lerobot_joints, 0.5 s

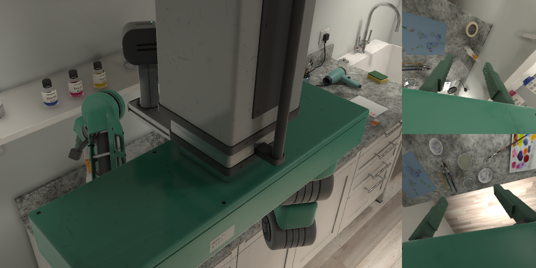R joints 34 2 92 20 115 154 82, 434 -525 349, 0 0 -100, 0 -100 0, 104. L joints -32 -5 96 36 120 126 77, 519 -11 449, 50 0 -86, 86 11 50, 66. Torso joints 581. Base. Camera -376 415 1198, 59 -56 -58, -68 -73 1
{"right_j1.pos": 33.7, "right_j2.pos": 2.2, "right_j3.pos": 92.2, "right_j4.pos": 20.5, "right_j5.pos": 115.2, "right_j6.pos": 153.5, "right_j7.pos": 81.5, "right_grip.pos": 100, "left_j1.pos": -31.8, "left_j2.pos": -5.0, "left_j3.pos": 96.3, "left_j4.pos": 36.2, "left_j5.pos": 119.9, "left_j6.pos": 125.7, "left_j7.pos": 77.0, "left_grip.pos": 63, "t1.pos": 581.0, "forward.pos": 0.0, "left.pos": 0.0, "turn_left.pos": 0.0}

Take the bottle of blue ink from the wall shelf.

{"right_j1.pos": 33.7, "right_j2.pos": 2.2, "right_j3.pos": 92.2, "right_j4.pos": 20.5, "right_j5.pos": 115.2, "right_j6.pos": 153.5, "right_j7.pos": 81.5, "right_grip.pos": 100, "left_j1.pos": -35.5, "left_j2.pos": -9.9, "left_j3.pos": 96.6, "left_j4.pos": 45.0, "left_j5.pos": 117.7, "left_j6.pos": 117.0, "left_j7.pos": 49.6, "left_grip.pos": 63, "t1.pos": 581.0, "forward.pos": 0.0, "left.pos": 0.0, "turn_left.pos": 0.0}
